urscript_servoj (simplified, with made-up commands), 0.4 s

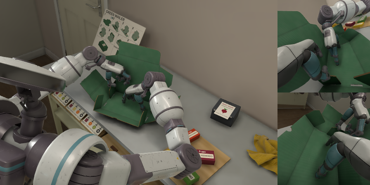R joints 84 30 -51 90 80 -76 -37, 758 -31 18, 0 -1 -100, 15 99 -1, 82, tips 20 -12 152, 20 128 153, 9 54 91. L joints 78 30 -33 88 83 -74 -35, 807 79 90, 3 -28 -96, -35 90 -27, 26, tips 26 -25 133, 25 -90 135, 9 -54 93. Torso joints 392. Base. Camera -271 -556 1059, 70 34 -63, 45 -89 2
right: servoj([1.4670, 0.5238, -0.8941, 1.5694, 1.3878, -1.3286, -0.6398])
right: rq_move(79)
right: set_thumb([0.020, -0.012, 0.152])
right: set_index([0.020, 0.128, 0.153])
right: set_middle([0.009, 0.054, 0.091])
left: servoj([1.3614, 0.5256, -0.5815, 1.5338, 1.4564, -1.2838, -0.6100])
left: rq_move(199)
left: set_thumb([0.026, -0.025, 0.133])
left: set_index([0.025, -0.090, 0.135])
left: set_middle([0.009, -0.054, 0.093])
set_torso([0.392])
set_base([0.000, 0.000, 0.0000])

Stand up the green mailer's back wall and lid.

right: servoj([1.5256, 0.5205, -0.8634, 1.5869, 1.4258, -1.3963, -0.5850])
right: rq_move(72)
right: set_thumb([0.021, -0.014, 0.152])
right: set_index([0.022, 0.130, 0.153])
right: set_middle([0.009, 0.055, 0.093])
left: servoj([1.3451, 0.5102, -0.5722, 1.4915, 1.4825, -1.2693, -0.6644])
left: rq_move(196)
left: set_thumb([0.017, -0.024, 0.134])
left: set_index([0.025, -0.091, 0.135])
left: set_middle([0.008, -0.054, 0.093])
